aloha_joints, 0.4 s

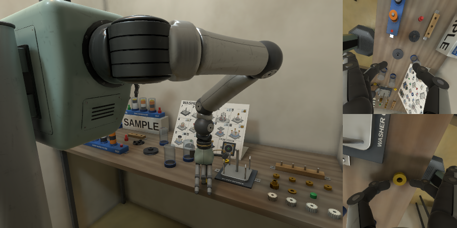R joints 90 29 -125 100 -57 -5 -43, 475 -174 832, -2 -2 -100, -93 -38 2, 38, tips 0 -29 129, 23 100 131, 0 27 131, -23 100 132. L joints 129 36 -132 85 -76 32 -36, 591 321 1148, 0 0 -100, 97 23 0, 56, tips 0 38 145, 23 -98 133, 0 -36 146, -23 -103 129. Torso joints 806. Base. Camera -210 -489 1291, 80 55 -22, 56 -83 -3
[2.248, 0.627, -2.307, 1.475, -1.332, 0.558, -0.625, 0.45, 0.000, 0.038, 0.145, 0.023, -0.098, 0.133, 0.000, -0.036, 0.146, -0.023, -0.103, 0.129, 1.577, 0.507, -2.181, 1.750, -0.993, -0.090, -0.743, 0.30, 0.000, -0.029, 0.129, 0.023, 0.100, 0.131, 0.000, 0.027, 0.131, -0.023, 0.100, 0.132, 0.806, 0.000, 0.000, 0.000]

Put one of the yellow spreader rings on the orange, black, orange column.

[2.248, 0.627, -2.307, 1.475, -1.332, 0.558, -0.625, 0.45, 0.000, 0.039, 0.145, 0.023, -0.104, 0.127, 0.000, -0.036, 0.146, -0.023, -0.103, 0.129, 1.557, 0.498, -2.185, 1.728, -0.980, -0.098, -0.753, 0.30, 0.000, -0.029, 0.129, 0.023, 0.103, 0.129, 0.000, 0.027, 0.131, -0.023, 0.104, 0.128, 0.806, 0.000, 0.000, 0.000]
